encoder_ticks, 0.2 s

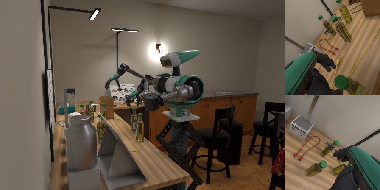R joints 110 89 -82 115 -97 80 -150, 439 -381 358, 1 0 -100, 100 -5 1, 96, tips 15 -12 123, 21 106 124, 4 106 125, -13 107 122, -28 104 102. L joints 77 4 -76 116 44 -98 70, 315 -161 238, 0 -1 -100, -86 51 0, 50, tips 15 -14 125, 24 -79 125, 6 -80 125, -10 -41 66, -22 -40 59. Torso joints 334. Base. Camera 741 1288 547, -32 -93 -15, -94 33 1
3296,3057,1118,3362,943,2960,337,96,15,-12,123,21,106,124,4,106,125,-13,107,122,-28,104,102,2921,2091,1187,3370,2554,937,2845,50,15,-14,125,24,-79,125,6,-80,125,-10,-41,66,-22,-40,59,334,0,0,2048

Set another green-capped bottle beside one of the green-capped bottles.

3295,3056,1118,3361,943,2960,337,96,15,-12,123,21,106,124,4,106,125,-13,107,122,-28,104,102,2980,2090,1195,3364,2614,940,2861,50,15,-14,124,24,-80,126,6,-80,125,-10,-41,66,-22,-40,60,333,0,0,2048
